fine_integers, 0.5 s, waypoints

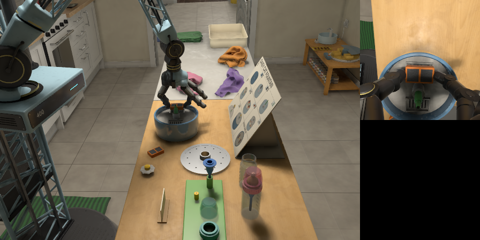R 484 429 113, -2 12 -99, 98 20 1, 55, tips 0 -41 176, 30 125 156, 0 37 178, -30 120 162. Base. Camera 877 -820 804, -25 82 -51, 96 27 -5
48355,42923,11337,-19299,-23654,-1240,5478,0,-4087,17566,3034,12514,15562,0,3721,17770,-3034,11951,16152,0,0,0

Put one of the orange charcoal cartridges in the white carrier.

48279,42812,9247,-19306,-23635,-1310,3968,0,-3217,17387,3034,12523,15552,0,2442,17486,-3034,12485,15629,-2,0,2
